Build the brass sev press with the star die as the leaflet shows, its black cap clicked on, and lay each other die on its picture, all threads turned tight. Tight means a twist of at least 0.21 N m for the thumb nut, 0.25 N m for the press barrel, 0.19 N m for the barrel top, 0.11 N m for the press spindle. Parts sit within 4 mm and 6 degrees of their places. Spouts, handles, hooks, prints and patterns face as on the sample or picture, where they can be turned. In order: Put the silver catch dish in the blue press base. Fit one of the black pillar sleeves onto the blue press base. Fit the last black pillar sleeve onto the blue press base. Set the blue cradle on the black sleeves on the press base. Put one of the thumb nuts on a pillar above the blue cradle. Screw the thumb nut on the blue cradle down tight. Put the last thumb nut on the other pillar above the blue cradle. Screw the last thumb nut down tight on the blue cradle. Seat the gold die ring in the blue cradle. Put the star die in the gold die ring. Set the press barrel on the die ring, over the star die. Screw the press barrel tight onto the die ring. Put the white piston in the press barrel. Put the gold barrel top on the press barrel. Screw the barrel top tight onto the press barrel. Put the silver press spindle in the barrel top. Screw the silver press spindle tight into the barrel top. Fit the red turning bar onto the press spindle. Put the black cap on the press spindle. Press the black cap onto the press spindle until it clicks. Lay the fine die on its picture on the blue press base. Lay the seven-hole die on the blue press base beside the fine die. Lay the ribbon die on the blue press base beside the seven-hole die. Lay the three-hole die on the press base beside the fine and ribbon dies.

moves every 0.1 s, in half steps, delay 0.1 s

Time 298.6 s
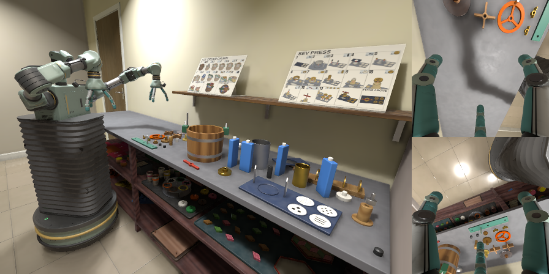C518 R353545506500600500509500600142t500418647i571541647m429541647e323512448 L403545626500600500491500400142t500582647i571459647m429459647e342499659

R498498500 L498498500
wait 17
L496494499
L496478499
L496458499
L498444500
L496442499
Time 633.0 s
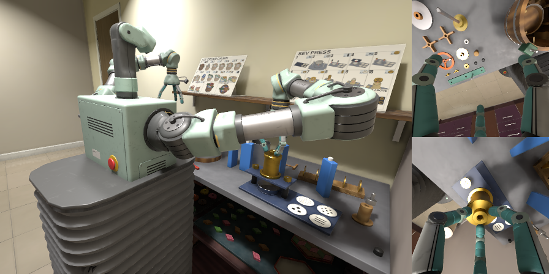C518 R566564412500600500594500465036t500474646i523513647m477513646e572518343 L450536537500600500580500441142t500582647i571459647m429459647e387493508

hold
R500496498500498500500
hold
hold
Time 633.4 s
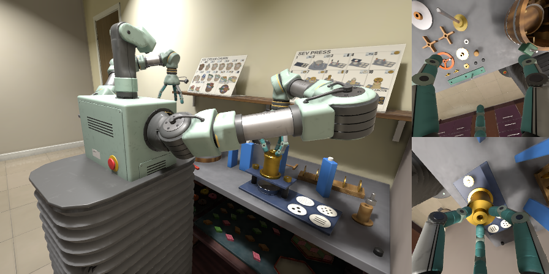C518 R566564412500600500596500473036t500474646i523513647m477513646e572518343 L450536537500600500580500441142t500582647i571459647m429459647e387493508

R498498498
Rt500503501i496498500m503498500
Rt500504501i496497500m504498500
Rt500504500i496497500
Rt500506500i495497500m504498500
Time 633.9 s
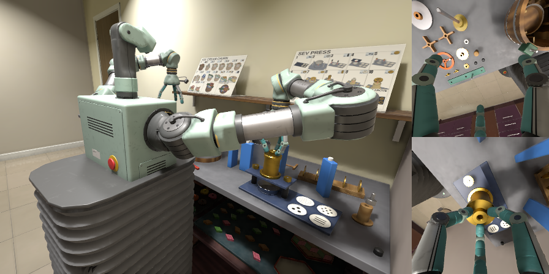C518 R566564412500600500596500473030t500477647i520511647m480511646e572518343 L450536537500600500580500441142t500582647i571459647m429459647e387493508

Rt500506500i495498500m504498500
Rt500500499i499500500m504498500
Rt500504498i496497498m503498499
Rt500510496i488493494m510494495
Rt500513495i484491492m513492493
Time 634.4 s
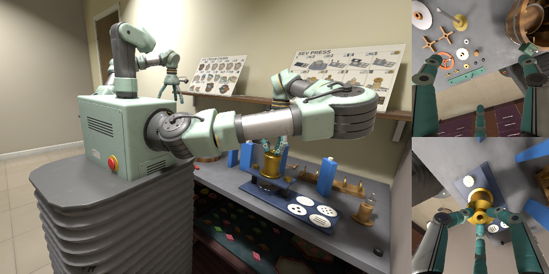C518 R566564412500600500596500473025t500479647i518510647m482510647e572518343 L450536537500600500580500441142t500582647i571459647m429459647e387493508

Ri485492492
R498498498500502500500t500513494i484491491m515492492
R498500498500516500500t500511495i486492493m513493493
R497504497500532500500
R497508497500544500500
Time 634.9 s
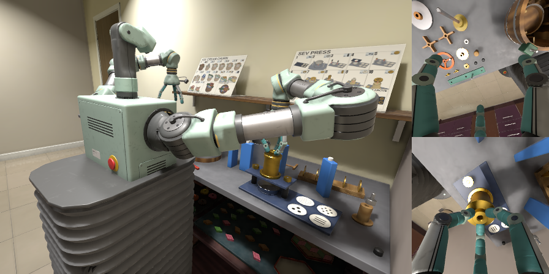C518 R566564412500600500595500468023t500481646i517509647m483510646e572518343 L450536537500600500580500441142t500582647i571459647m429459647e387493508

R498512498500548500500t500511495i485492492m513491493
R500514498500548500500t500513495i482492491m514490492
R500516498500548500500t500514494i480491490m516488491
R500516498500550500500i480490489m517488490
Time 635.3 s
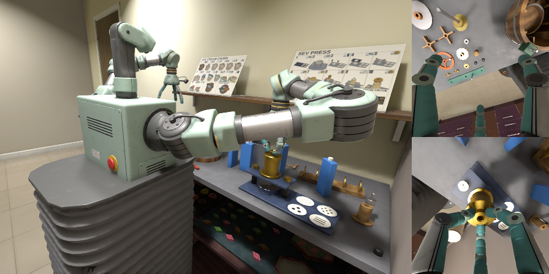C518 R566565412500600501583500444022t500481646i517509646m484511646e573519343 L449536537500600500580500441142t500582647i571459647m429459647e387493508

R500516498498550500500
R499516496498550500500t500515493m517489490
R499516496498548500500
R499514496498548502500
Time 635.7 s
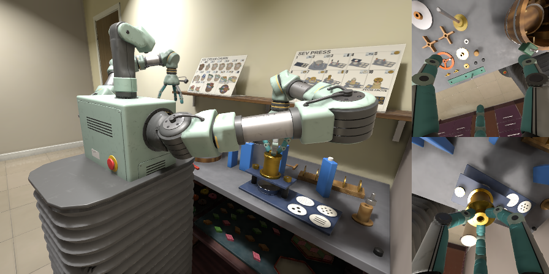C518 R566565412501600501563500422022t500482646i517509646m484511645e573520343 L450536537500600500580500441142t500582647i571459647m429459647e388493508

R499514496498548502500
R499514496498550502500
R499514496498550500500
R499514496498550500500
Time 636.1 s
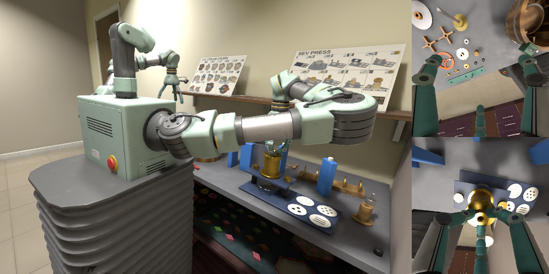C518 R566565412500600501538501407022t500482646i517509646m484511645e573521343 L450536537500600500580500441142t500582647i571459647m429459647e388493508

R499514496498548500500e502506502
R499514496498548502500e501502504
R499514496500548502500
R500514498500550502500
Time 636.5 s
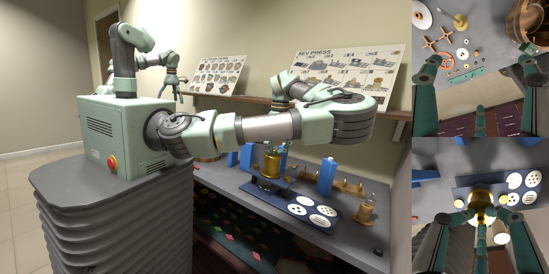C518 R566565412501600501510500401022t500482646i519507646m486513645e573521344 L449536537500600500580500441142t500582647i571459647m429459647e388493508

R500514498498548500500
R500514498498540500500
R500514498498530502500
R499514496498522502500
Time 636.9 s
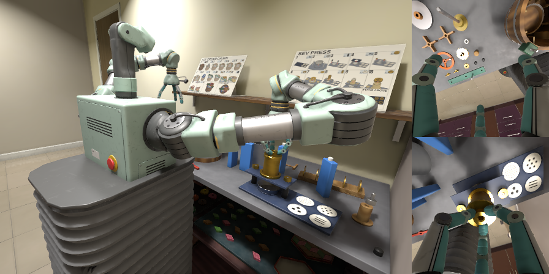C518 R566565412501600501485501401022t500482645i520505645m488514644e573521344 L449536537500600500580500441142t500582647i571459647m429459647e388493508

R501514496498518502500
R501514496498518502500
R501514496498518502500
R501514496500518502500
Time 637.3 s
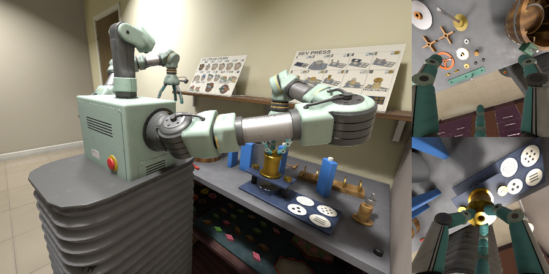C518 R566565412501600500474501403022t500482645i521504645m489515644e573522344 L449536537500600500580500441142t500582647i571459647m429459647e388493508

R501514496500518502500
R501514496498518502500
R502498498500496500500
hold
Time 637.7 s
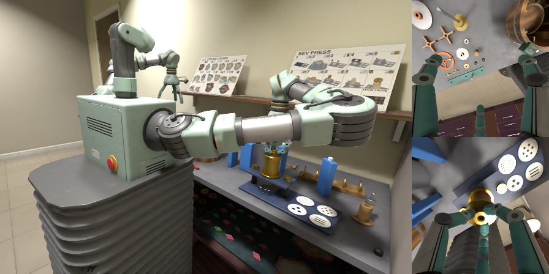C518 R566565412501600501466501406023t500482645i521503645m489515644e574522344 L449536537500600500580500441142t500582647i571459647m429459647e388493508

hold
hold
Ri478494490
R498500498500498500500t500507497i489497496m507493496
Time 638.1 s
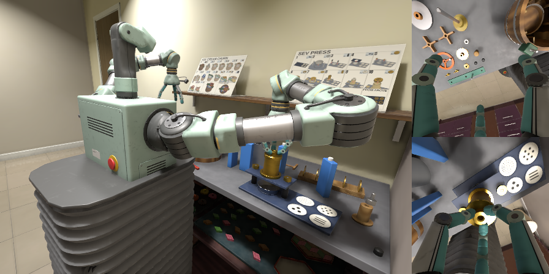C518 R566565412501600501471501404022t500482646i520504645m488514644e573522344 L450536537500600500580500441142t500582647i571459647m429459647e387493508

R499500496500496500500t500501500i499500500m501500500
R499500496500494500500t500499500i501501500m499501500
Rt500498500i502502500m498501500
Rt500497500i503502500m497502500
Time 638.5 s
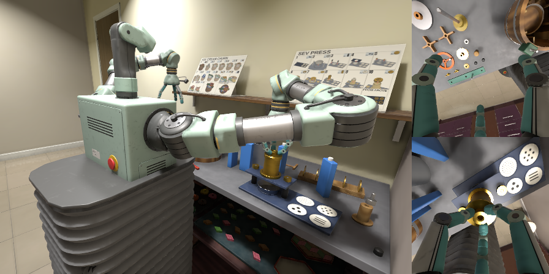C518 R566565412501600501473501404026t500480646i522504646m486515645e573522343 L450536537500600500580500441142t500582647i571459647m429459647e387493508

Rt500491500i506506501m492503501
Rt500490500i506508501m491501501
Rt500489500i506509501m492499501
Ri506509501m493499501
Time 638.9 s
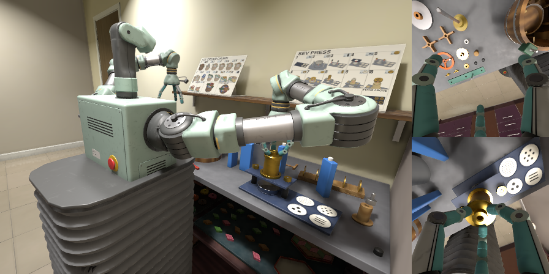C518 R566565412501600501473501404038t500471646i525509646m480517645e573522343 L450536537500600500580500441142t500582647i571459647m429459647e387493508

R505486495498496500500t500503500i496503500m500496500
R518466490498490500500t500512498i487496497m508492497
R544460478498476498500t500517495i480490493m516489493
R578480462498458498500t500514495i482490492m516490493
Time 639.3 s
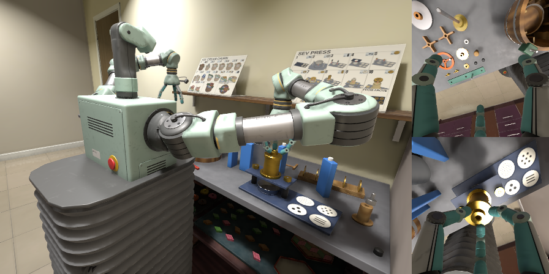C518 R568562411501600500477500403030t500475645i520511645m481511644e573521343 L450536537500600500580500441142t500582647i571459647m429459647e387493508

R604506450495444497500t500495502i507504503m493504503
R618522443495438497500i513508506
R623526444493436497500t500490504
R622528442495436495500
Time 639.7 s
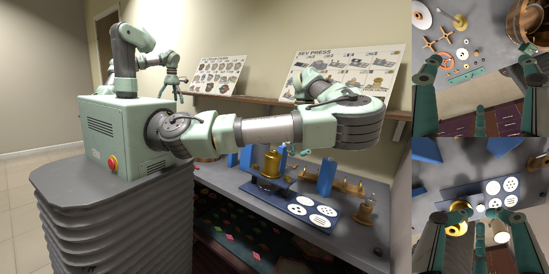C518 R586563403502600498508498400031t500475646i520511645m481511645e572522338 L450536537500600500580500441142t500582647i571459647m429459647e387493508

R621528444493434495500
R618528443495434495500
R618526443495434495500
R618526443495436495500
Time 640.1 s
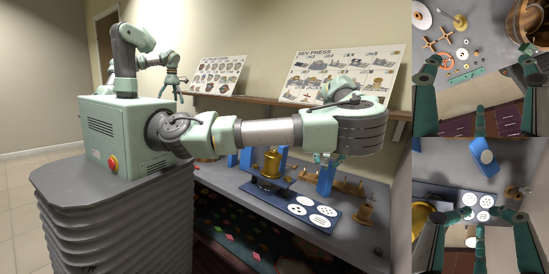C518 R608568393504600496545495411037t500473646i523513646m477513646e571524335 L450536537500600500580500441142t500582647i571459647m429459647e387493508

R615526446495438495500
R608524449495442495500
R593520457495448495500
R572514465495458497500
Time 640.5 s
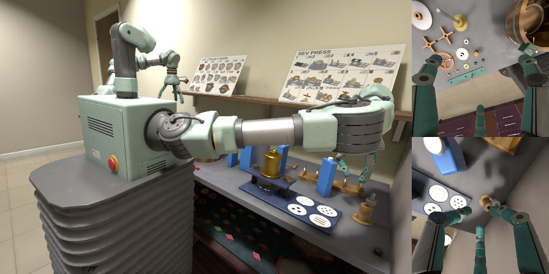C518 R628574384507600496573492433037t500473646i523513646m477513646e572524337 L450536537500600500580500441142t500582647i571459647m429459647e387493508

R548508477497472497500
R524502488498484498500
R507498496500494498500
hold
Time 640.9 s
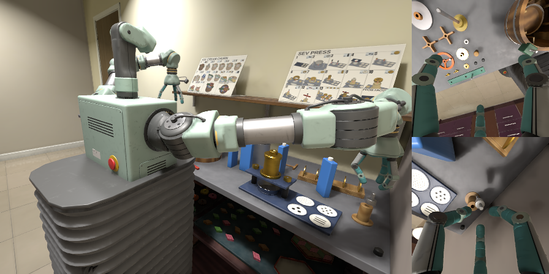C518 R637575380509599495583490446037t500473646i523513646m477513646e573524342 L450536537500600500580500441142t500582647i571459647m429459647e387493508

R496496499
hold
hold
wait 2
R500516500497500507500
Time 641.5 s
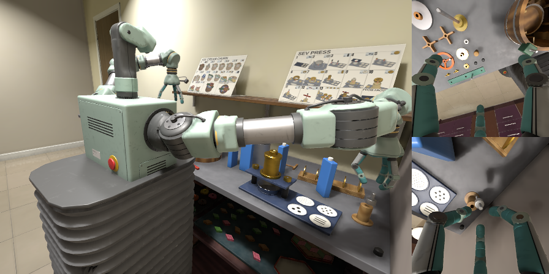C518 R637575380510599495583489446037t500473646i523513646m477513646e573524342 L450536537500600500580500441142t500582647i571459647m429459647e387493508

R504538499497500513500
R506562499495500515500
R504568499497500513500
R501562496498500509500
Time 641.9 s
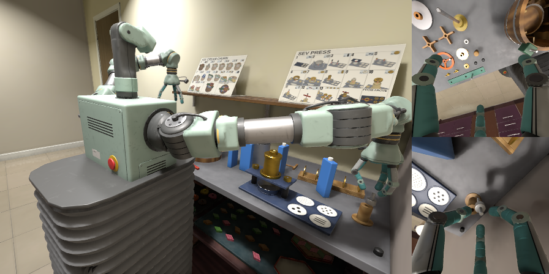C518 R637583380502600493584494446037t500473646i523513646m477513646e575525347 L450536537500600500580500441142t500582647i571459647m429459647e387493508

R497546497499500506500
R497526497
hold
hold
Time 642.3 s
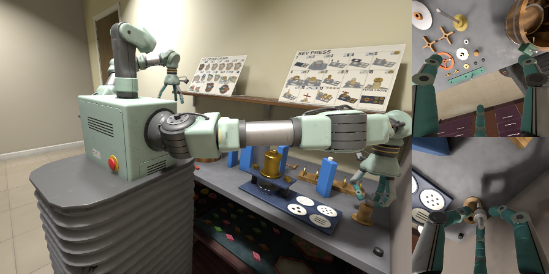C518 R638591379499600492584497446037t500473646i523513646m477513646e576529350 L450535537500600500580500441142t500582647i571459647m429459647e387493508

R496496499
hold
hold
Rt500504500i497498500m502499500
Ri496498500m503498500
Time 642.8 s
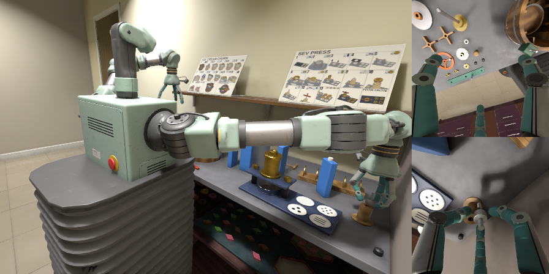C518 R638591379499600493584497446037t500473646i523513646m477513646e576529350 L450536537500600500580500441142t500582647i571459647m429459647e387493508

Rt500504500i496498500
Rt500504500i496498500m503498500
Rt500504500i496498500m503498500
Rt500504500i496498500m503498500
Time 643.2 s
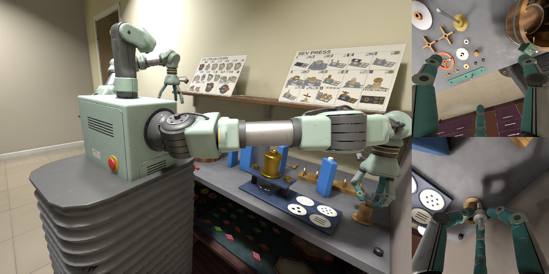C518 R638591379499600493584497446029t500478646i519511646m480511646e576529350 L450536537500600500580500441142t500582647i571459647m429459647e387493508

Rt500504500i496497500m503498500
Rt500499500i500499500m503498501
Rt500501499i499499499m500501500
Rt500507497i491495495m507496496
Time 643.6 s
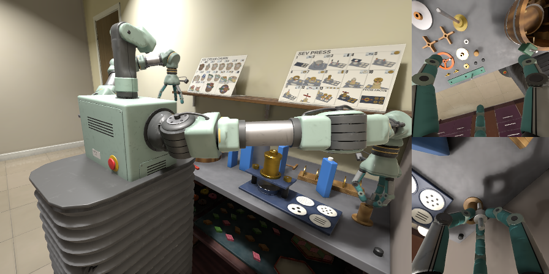C518 R638591379499600493584497446023t500480647i517510647m483510647e576529350 L450536537500600500580500441142t500582647i571459647m429459647e387493508

Rt500514494i484491491m514492492
Rt500512495i485491492m513492493
hold
hold
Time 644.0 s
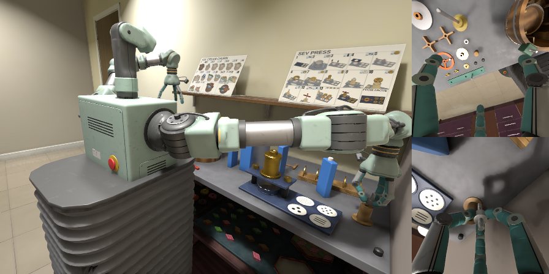C518 R638591379499600493584497446020t500482646i515510646m484509646e576529350 L450536537500600500580500441142t500582647i571459647m429459647e387493508

hold
hold
R496494499
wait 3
R497472507
R497448513
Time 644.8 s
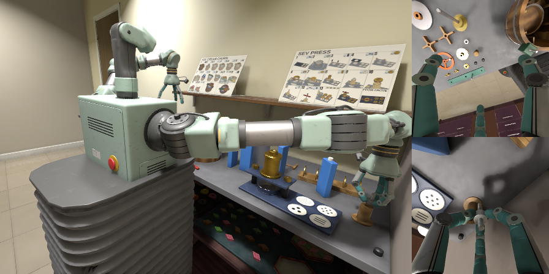C518 R637591379499600493584497446020t500482646i515509646m484509646e576529349 L450536537500600500580500441142t500582647i571459647m429459647e387493508

R492426520500498500500
R485416524500496500500
R468406532502492498500t500512494i485490492m515492492
R449400538502488498500t500514493i483489490m517491490
